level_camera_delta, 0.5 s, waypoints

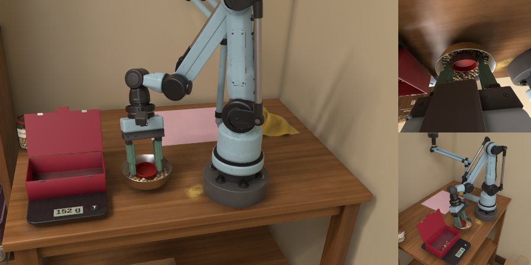R -102 589 892, 11 94 -32, 95 0 32, 53. Camera 1450, 2 48 88, 100 -5 0

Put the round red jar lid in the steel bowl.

R500500500500500500515
